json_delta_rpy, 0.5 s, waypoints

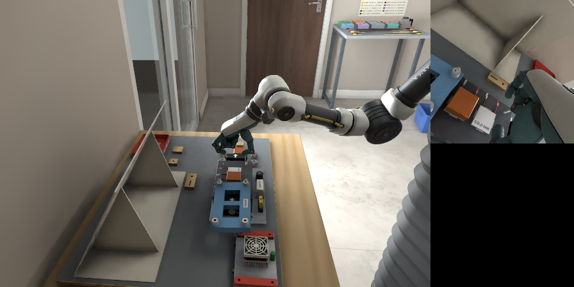R 522 -368 955, 0 0 -100, 95 -31 0, 28, tips 16 17 107, 16 77 108, 6 44 74, -10 40 66, -21 39 59. Base. Camera 728 378 1466, -17 -84 -52, -98 21 -2

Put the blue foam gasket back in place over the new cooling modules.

{"arm": {"position": {"x": 0.0, "y": 0.0, "z": 4.0}, "rotation": {"roll": 0.1, "pitch": 0.1, "yaw": 0.1}, "grip": 0.34, "thumb": {"thumb_x": 2.0, "thumb_y": -4.0, "thumb_z": 8.0}, "index": {"index_x": 0.0, "index_y": 7.0, "index_z": 10.0}, "middle": {"middle_x": -1.0, "middle_y": 1.0, "middle_z": 12.0}, "ring": {"ring_x": 0.0, "ring_y": 0.0, "ring_z": 0.1}, "little": {"little_x": 0.2, "little_y": 0.0, "little_z": 0.1}}, "base": {"forward": 0.0, "left": -0.2, "turn_left": 0.0}}
